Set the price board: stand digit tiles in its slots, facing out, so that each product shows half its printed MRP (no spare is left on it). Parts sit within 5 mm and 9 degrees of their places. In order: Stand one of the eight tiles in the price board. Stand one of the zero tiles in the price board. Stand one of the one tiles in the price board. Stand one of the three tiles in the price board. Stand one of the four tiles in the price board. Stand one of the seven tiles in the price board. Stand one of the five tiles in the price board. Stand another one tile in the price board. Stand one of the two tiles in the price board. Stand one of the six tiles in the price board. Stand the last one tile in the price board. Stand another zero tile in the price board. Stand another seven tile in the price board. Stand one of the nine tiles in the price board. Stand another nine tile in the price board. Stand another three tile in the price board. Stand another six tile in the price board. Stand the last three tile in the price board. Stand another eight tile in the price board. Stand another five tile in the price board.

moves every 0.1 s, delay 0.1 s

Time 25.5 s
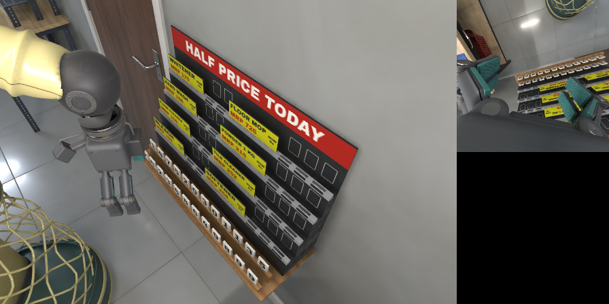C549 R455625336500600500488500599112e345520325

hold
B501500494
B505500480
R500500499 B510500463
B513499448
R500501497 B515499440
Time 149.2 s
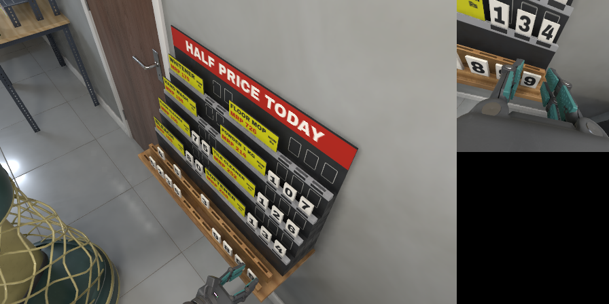C549 R513732329572534560564499423044e384667228

hold
hold
hold
R501503502
R503506504
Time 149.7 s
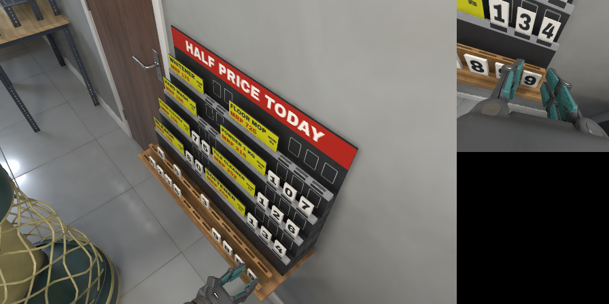C549 R514733329573534560564499423044e384668228

R506509506
R508510506
R507508506
R506504505
R503502504
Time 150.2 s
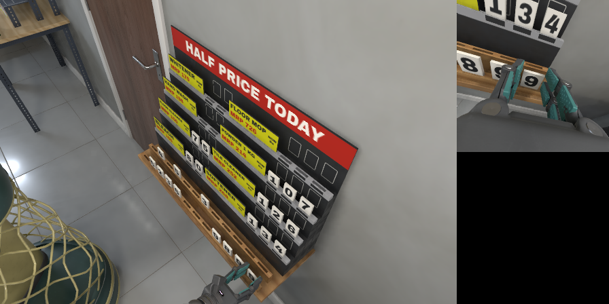C549 R517737332572534560564499423044e386673232

R502501502500500500486
hold
hold
hold
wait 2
R500499501
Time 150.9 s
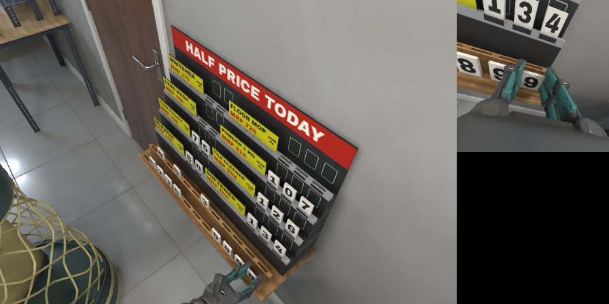C549 R518737332572534560564499423039e386674233

R500493501
R500485500
R500473500
R500465501
R499460501
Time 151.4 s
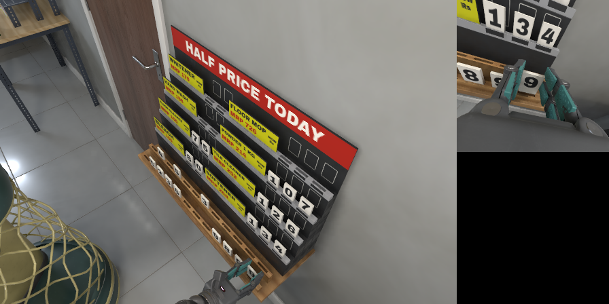C549 R518729332573534560564499423039e387667232

R498459504500500500500
R494462514
R488466528500500500500
R482471541501500499500
R477475550501500499500e518451523
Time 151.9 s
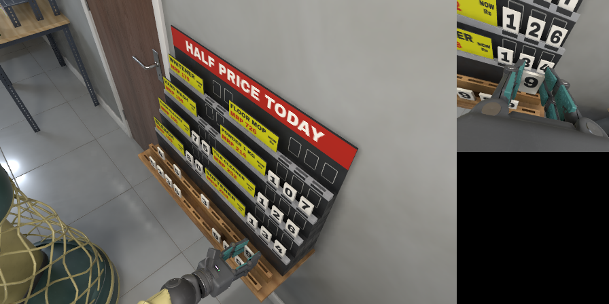C549 R514709341573533560564500423039e391643232

R474477555502500499500e520453529
R474477556502500499500
R474477557503500499500
R474476558503500498500
R474477557503500498500e517479532
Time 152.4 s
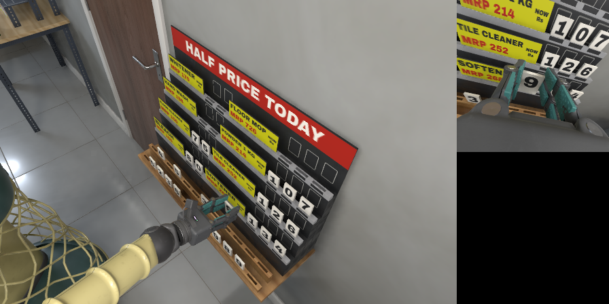C549 R500696370574528562564502423039e400622246

R474478557504500498500e517480535
R474477558504500498500e516482535
R474478557503500498500e516486538
R474477557503500498500e515484540
R473477557503500498500e514485542
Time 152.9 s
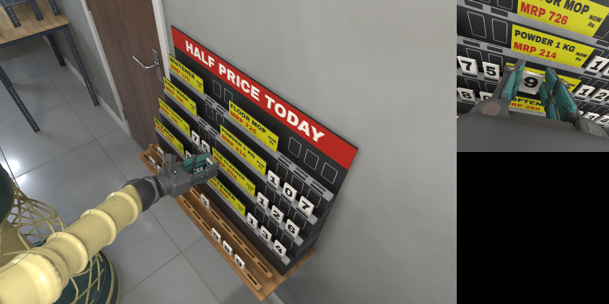C549 R485684401575521563564505423039e409612265

R475477556502500498500e512484542
R476479554502500499500e511485544
R480481550502500499500e509487543
R487485545e507489540
R498490538
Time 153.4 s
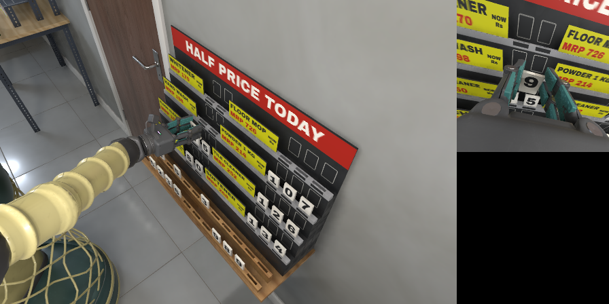C549 R473673429575517564564506423039e415603289

R507495530
R513500521
R513501514
R509501507
R505500503
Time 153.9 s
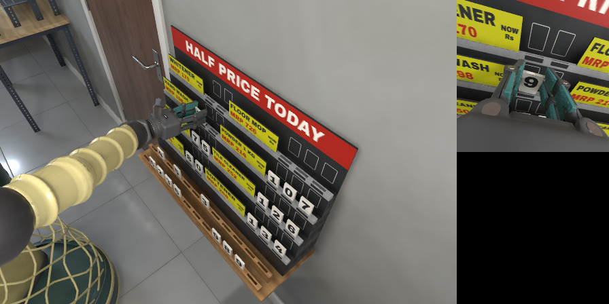C549 R477671442575517564564506423039e418603302

hold
R500500501
hold
R500500500
hold
hold
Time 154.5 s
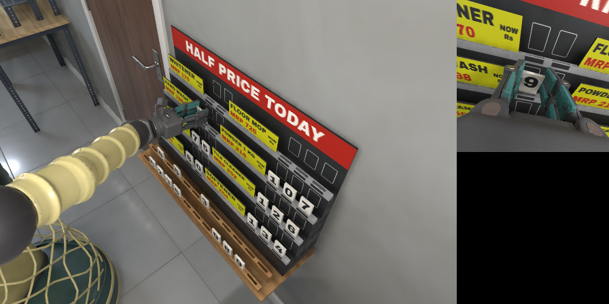C549 R478672443575517564564506423039e418604303

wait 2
R499501500
R499502500501500501500
R499503500
R499503499
R499502498499500500500
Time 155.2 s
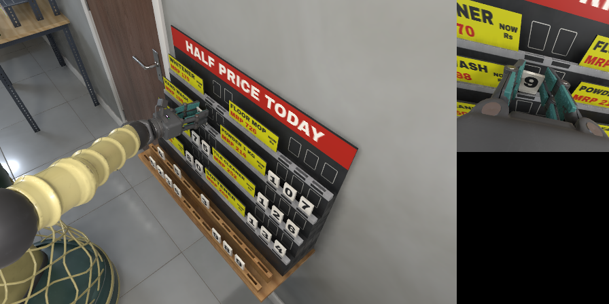C549 R478672443575517564564508423039e418605303

R501502499497500502500e497488505
R502503501495500504500e495479511
R502505502492500505500
R502506502491500505500
R502505502492500504500
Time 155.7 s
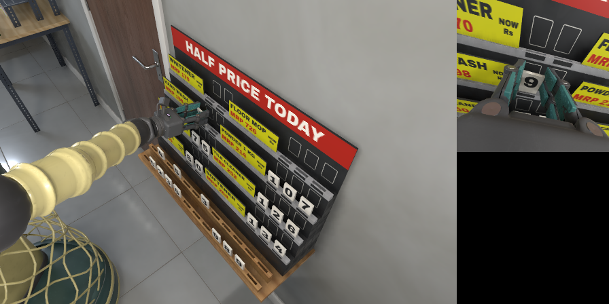C549 R478674443574524563564505423039e417599306

R502504501493500503500
R502504500
R501503500498501501515
R501502499499501500505
R500500500499500500500
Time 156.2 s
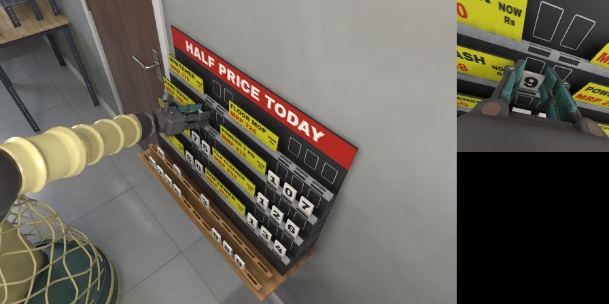C549 R479676444572533560564501423044e414591313

hold
hold
hold
hold
hold
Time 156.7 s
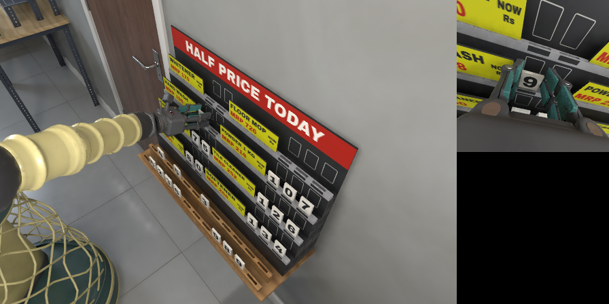C549 R479676444572534560564501423044e414591313

hold
R495498496
R490496491
R485495486
R483496481
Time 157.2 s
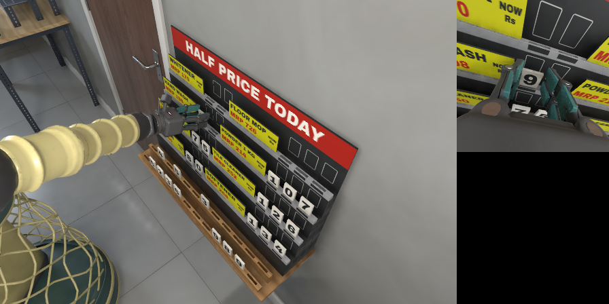C549 R477675443572534560564501423044e413590311

R488503472e495497474
R494512464e498507468
R502522456499499499500e500517460
R508529451e501525455
R510532448500500500500e499531451
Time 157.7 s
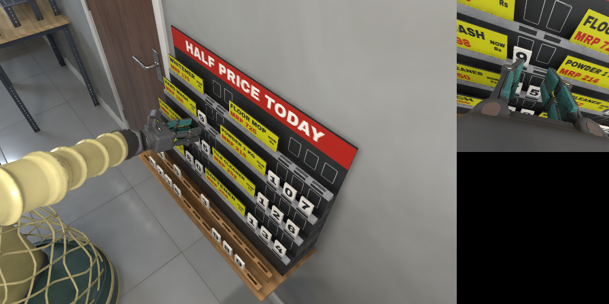C549 R472679426573533560564500423044e412591296

R511533447e497534451
R511534446e494534451
R511534446e491534452
R510534447e488535452
R510534447e486535455
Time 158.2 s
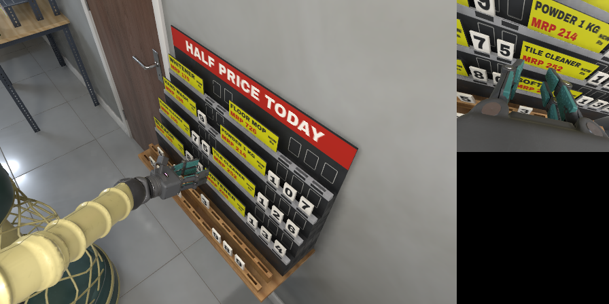C549 R479698397573533560564500423044e410609269

R511533448e484536457
R511533450e482536459
R509533456e483535465
R507532464e485534472
R504531477e491531483
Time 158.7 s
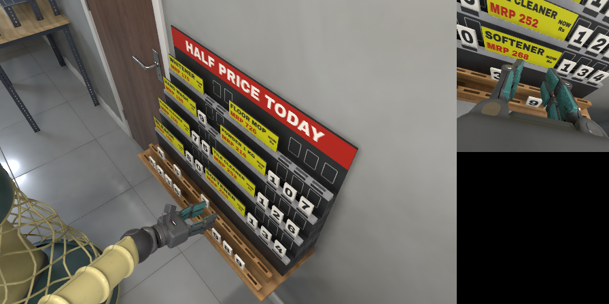C549 R485716370573534560564499423044e402628247

R502531487e497530490
R501526495
R501520499
R501510501
R499505501
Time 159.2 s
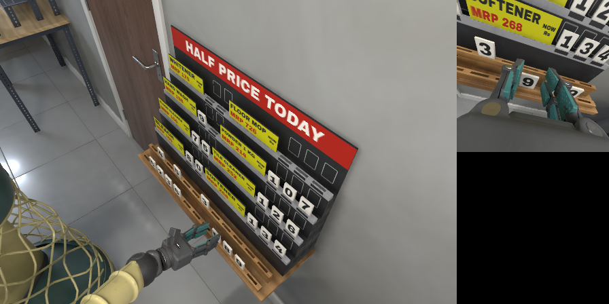C549 R486731362573534560564499423044e399642242

R499501501
hold
hold
hold
R502503502
R504506503
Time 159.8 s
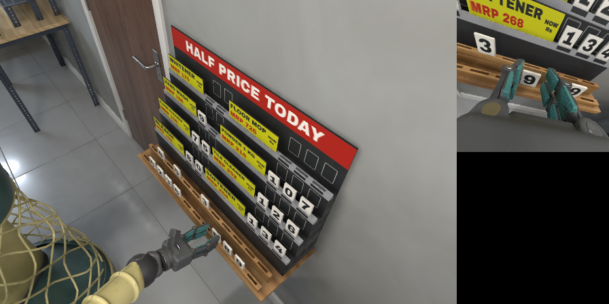C549 R486732363573534560564499423044e399644242

R506509505
R507510507e505508507
R507508507e506508509
R506505505e504504506
R503503503e502502503
